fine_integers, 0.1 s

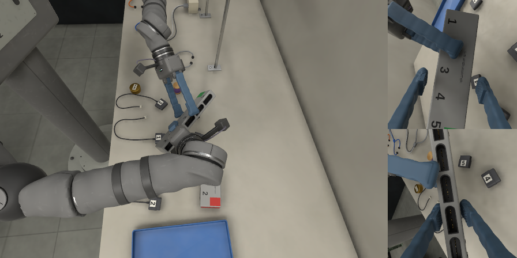R 581 -76 937, -38 56 -73, 78 -23 -58, 29. L 581 -10 949, 56 -60 -57, -53 27 -81, 88. Camera 679 -343 1499, -9 45 -89, 96 27 4
58134,-7578,93738,-20172,-12907,282,2883,58124,-1014,94891,-11812,22925,-12953,8818

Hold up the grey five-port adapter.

58212,-7770,93650,-20151,-13214,210,0,55062,2310,97990,-11808,22921,-12972,8818
